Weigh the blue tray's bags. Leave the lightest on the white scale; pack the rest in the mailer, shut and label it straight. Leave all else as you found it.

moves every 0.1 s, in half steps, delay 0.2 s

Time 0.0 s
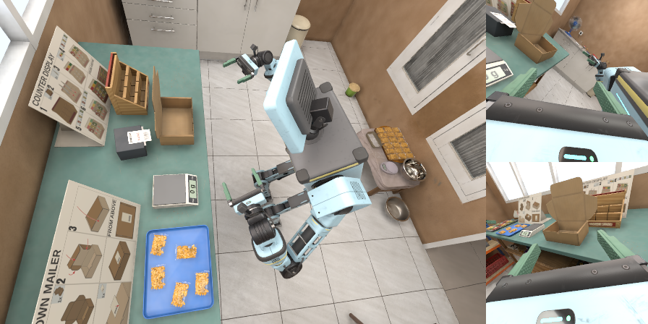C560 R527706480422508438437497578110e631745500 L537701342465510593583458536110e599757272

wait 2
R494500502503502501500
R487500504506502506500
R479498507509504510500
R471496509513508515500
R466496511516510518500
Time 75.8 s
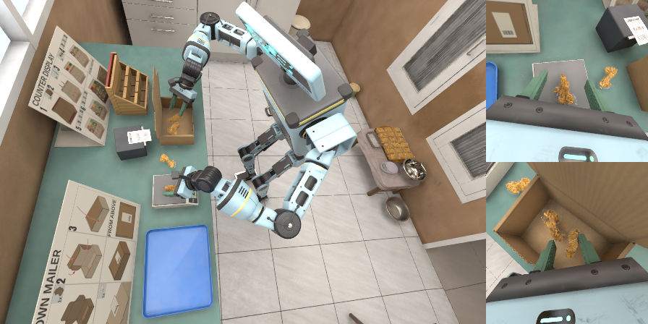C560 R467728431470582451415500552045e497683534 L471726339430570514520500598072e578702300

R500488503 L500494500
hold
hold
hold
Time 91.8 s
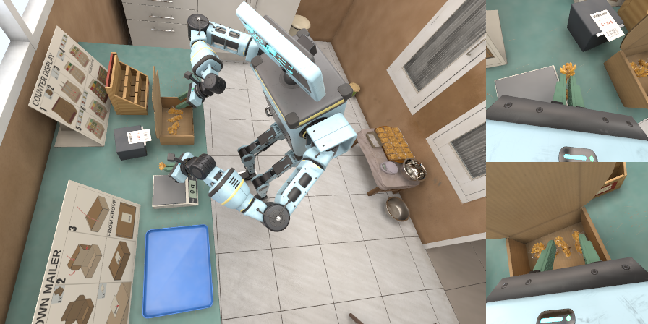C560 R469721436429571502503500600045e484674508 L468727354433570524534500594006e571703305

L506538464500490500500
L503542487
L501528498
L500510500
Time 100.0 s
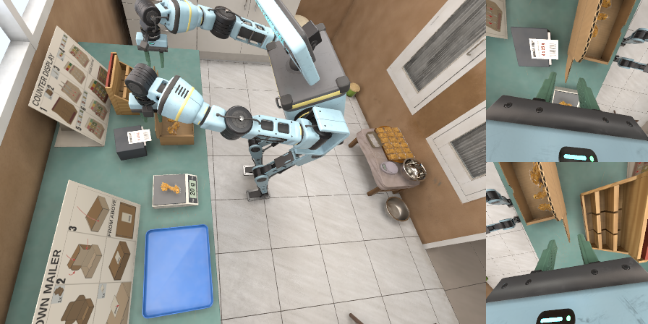C560 R445691457501600491401500486041e510655498 L453692388499600509599499514041e526659370

hold
hold
hold
R499516497 L501514498
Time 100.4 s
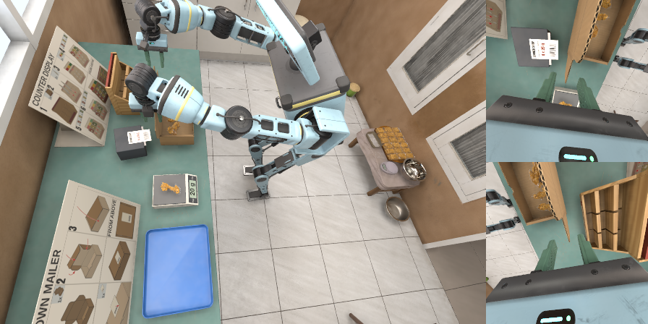C560 R445691457501600491401500487041e510655498 L453692388499600509599499514041e526659370

R498534495 L502530496
R499546493 L501542498
R500546496 L499544502
R499544497500498500500 L501542503
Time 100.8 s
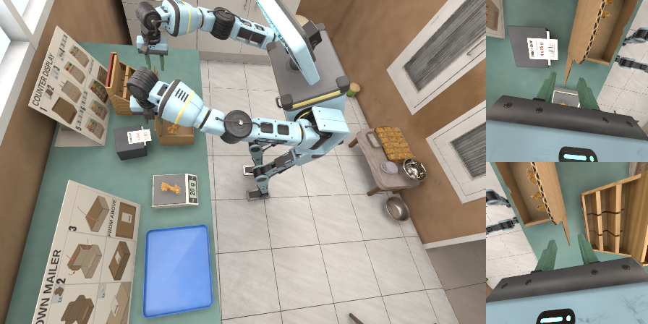C560 R444696457501600491401500487041e509657499 L454696388499600509599499514041e526661367

R499536497 L501534503
R502522496 L499520502
hold
R499500502 L500500500
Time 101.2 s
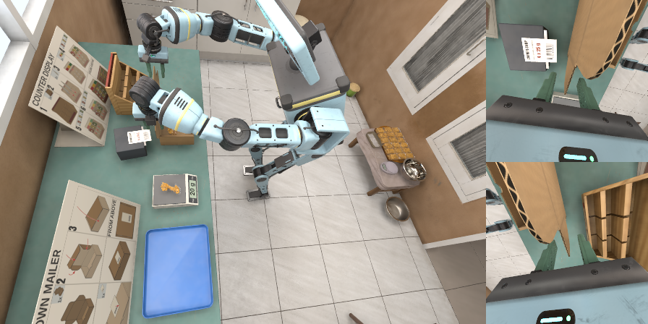C560 R444705456502600491401500486041e508662501 L454704388499600509599499514041e526667364

R499500502500500500495 L500500500500500500495
R500500500
R500500500500500500495
R500500500500500500495 L502500501500500500495
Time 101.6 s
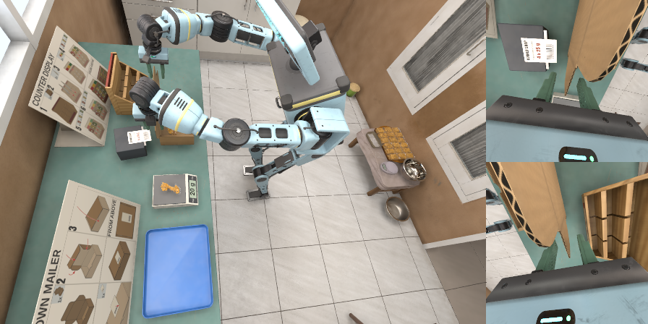C560 R444705456502600491401500486036e508662501 L453705388499600509599499514036e526667364

R500500500500500500495
R500500500500500500495 L500500500500500500495
R500500500500500500495
R500500500500500500495 L500500500500500500495
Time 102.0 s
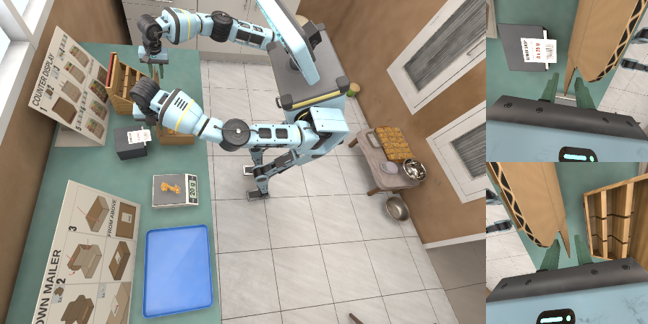C560 R444705456501600491401500486026e508662501 L454705388499600509599499514026e526668363

R500500500500500500495
R500500500500500500495 L500500500500500500495
R500500500500500500495
R500500500500500500495 L500500500500500500495
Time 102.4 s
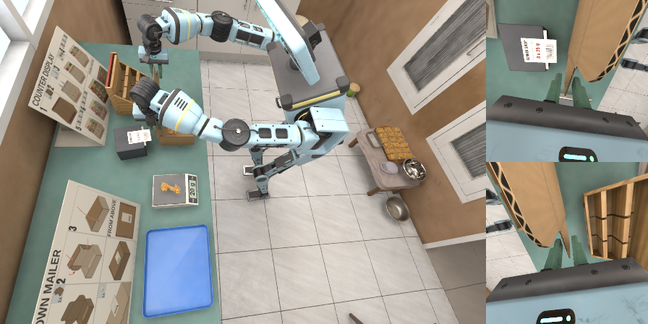C560 R444705456501600491401500486019e508662501 L454705388499600509599499514021e526667363

R500500500500500500496
R500500500500500500497 L500500500500500500497
hold
R500500500500500500497 L500500500500500500497
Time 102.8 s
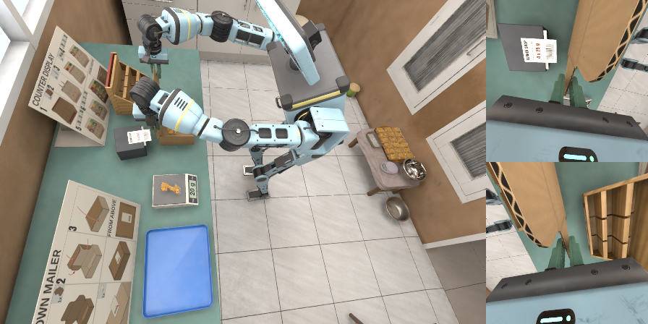C560 R444705456501600491401500486006e508662501 L454705388499600509599499514006e526667363

hold
hold
hold
hold
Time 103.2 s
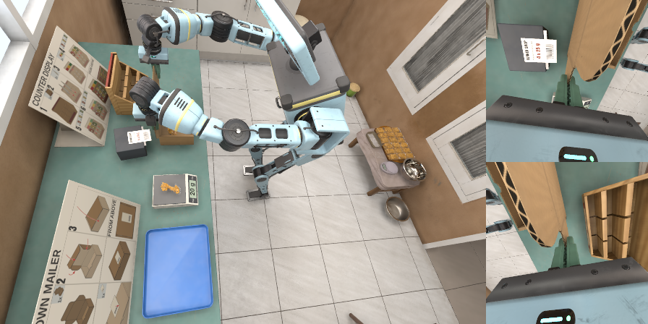C560 R444705456502600491401500486003e508662501 L454705388499600509599500514002e526667363

hold
R502500501499512502500 L503500499500488500500
R506500501499522502500 L506500501500478500500
R508500501499526502500 L510500502499474502500
R511500500499528502500 L510500502499472502500
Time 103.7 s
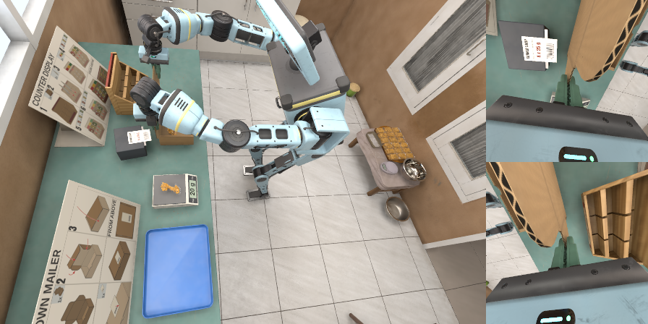C560 R445705456501600491401500489002e508662502 L454705388499600509599500517002e526668363

R511500500498532504500 L510500502499468502500
R512500498498536504500e504492532 L511500505500464500500
R512500497498540504500 L513500505502460501500
R514500497498544504500 L515500506501456503500
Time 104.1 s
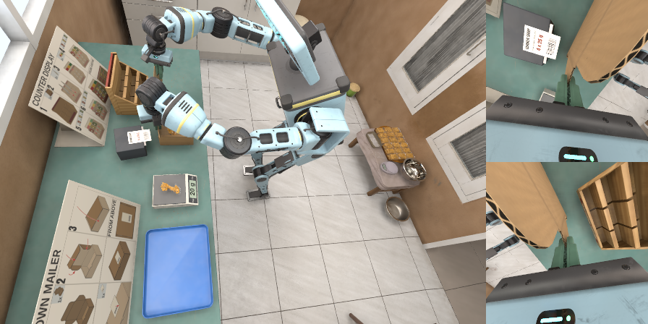C560 R447705456497600491401498514002e508662508 L456705389495600508591502541002e528670357

R516502494497550503500 L516500509501450503500
R516502494497554503500 L515500511501446503500
R517502492496558505500 L513500514503440503500
R517502490496564505500 L513502516503436503500
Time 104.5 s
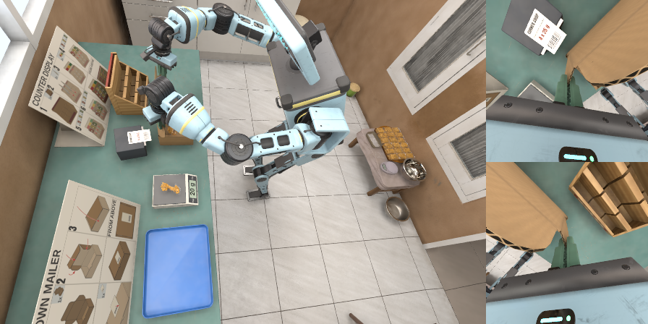C560 R451705455492599492412497547002e508661514 L459705391490599506572504570002e529672352

R519504486495568507500 L516502518504432506500
R520504484493570510500 L518504519505430509500
R520506483489570515500 L517506520507430514500
R520508484488570519500 L515506521508430517500
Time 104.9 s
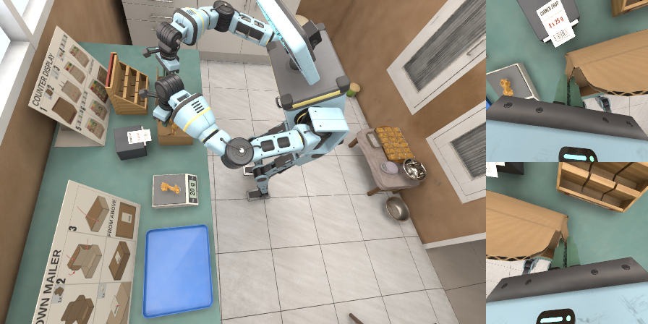C560 R455706452485599494444496583003e509660517 L463705395483598501531504595002e530673349

R521512485484564522500 L517508520510436522500
R523516488485554526500 L519512517510446528500
R526522496485536535500 L523518512507464535500
R528528501488518543500 L527524507502482542500
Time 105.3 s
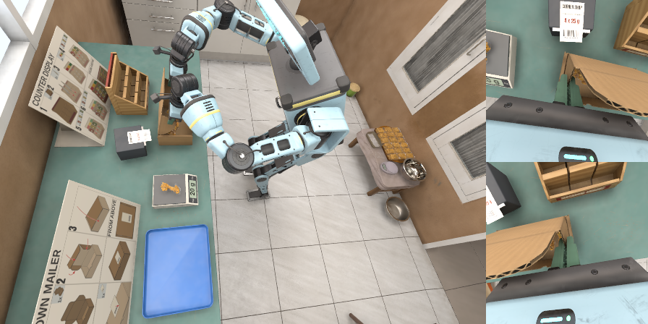C560 R460708449468595495489501599003e510659521 L466707399468595495483499598003e532677346

R526532505490508544500e506506531 L528528505497490542500
R524532506494506541500 L524528504498494540500
R519530506497502538500 L520528500495500537500
R517532507499496534500 L518528499492504534500
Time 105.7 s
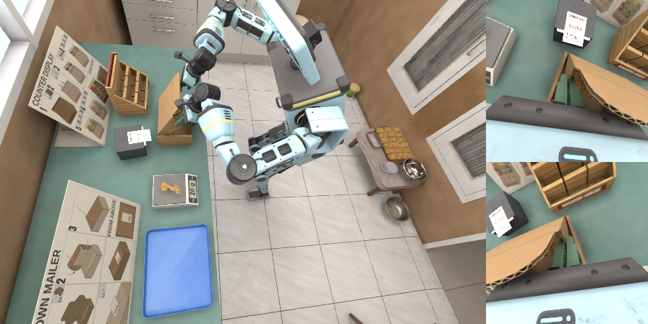C560 R465712448444582493500509600003e511660528 L471712401444582490471492596002e536683339

R512528507499496532500 L513524499491504531500
R510528507501496529500 L512522498491504527500
R507524505502498525500 L510520498492504525500
R507522505503498523500 L507520499493504521500
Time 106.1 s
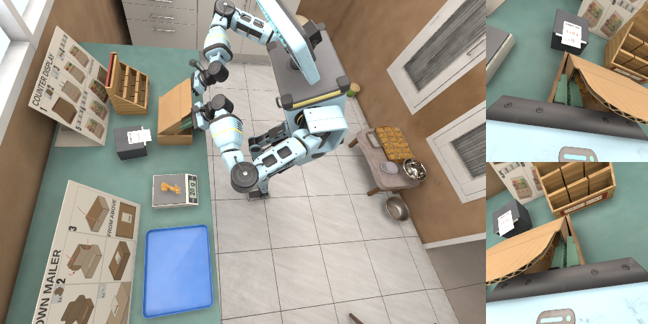C560 R469719449422562490495510599003e511665530 L476718402423562488477490597002e540690335

R505520504503498519500 L506516501495504517500e500482496
R503518503502498516500 L506514502496502516500e482426506
R501512503502500512500 L502508501497502512500e482418507
L501504498e491458505
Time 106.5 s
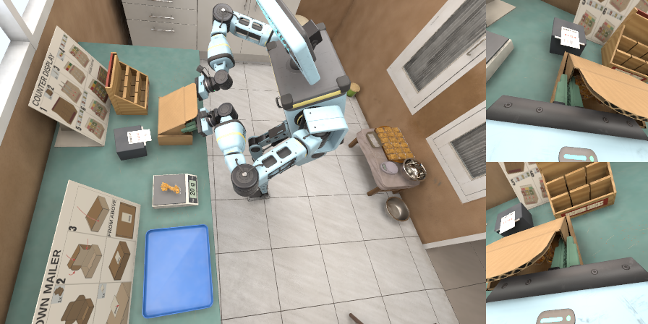C560 R471722450414550488491508599003e510670529 L477722401415551487480492598002e541691333

L501500498500500500500
hold
L500498500
hold
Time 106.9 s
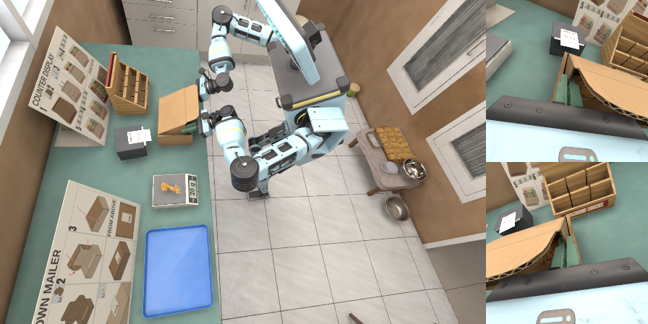C560 R471724450412546488490507599002e510672529 L477723401412546487481493598002e539681334

hold
R499502502499502502516 L500500500499500502516
Re499496497
R500500500500500500500 L502500501502500501500
